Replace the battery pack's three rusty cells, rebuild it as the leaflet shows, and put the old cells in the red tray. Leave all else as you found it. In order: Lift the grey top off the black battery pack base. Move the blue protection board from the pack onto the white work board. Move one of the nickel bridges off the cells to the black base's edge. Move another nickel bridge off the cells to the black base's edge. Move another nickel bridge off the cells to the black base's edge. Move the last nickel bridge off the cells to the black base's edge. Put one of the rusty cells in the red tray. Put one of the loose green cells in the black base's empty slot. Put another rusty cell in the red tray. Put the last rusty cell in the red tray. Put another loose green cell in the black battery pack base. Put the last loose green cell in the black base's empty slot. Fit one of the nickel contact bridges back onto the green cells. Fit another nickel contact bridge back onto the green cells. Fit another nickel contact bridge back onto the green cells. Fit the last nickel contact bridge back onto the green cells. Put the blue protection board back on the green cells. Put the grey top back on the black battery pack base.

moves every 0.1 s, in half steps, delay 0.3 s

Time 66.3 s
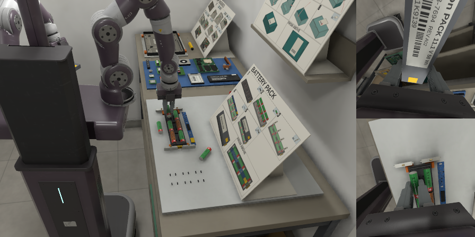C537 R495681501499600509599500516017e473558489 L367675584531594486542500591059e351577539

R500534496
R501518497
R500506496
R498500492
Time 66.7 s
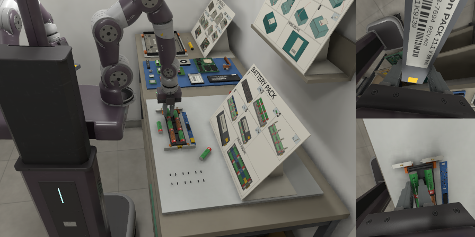C537 R495687501498600508599501515017e477563491 L367675584531594486542500591059e351577539

R499502494493500499500
R500500496486500499500
R499500498485500497500
R500502500
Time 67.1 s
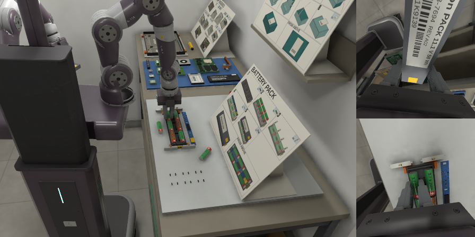C537 R495687500499600506599500515017e478563491 L367675584531594486542500591059e351577539

hold
hold
hold
R499500498
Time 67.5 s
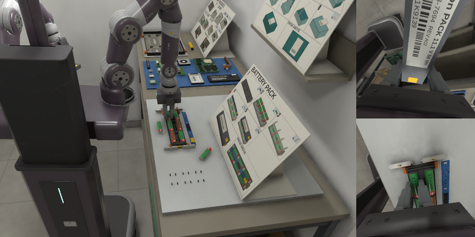C537 R495688500500600500599500515017e487561497 L367675584531594486542500591059e351577539

hold
hold
R499502498
R499504498
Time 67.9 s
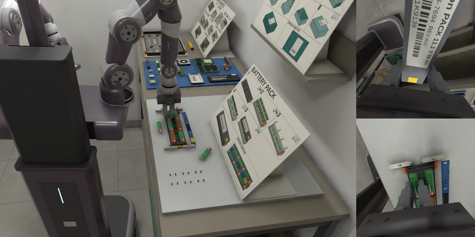C537 R495688500500600500599500515017e487561497 L367675584531594486542500591059e351577539

hold
hold
R499500498
R499500498500500500500
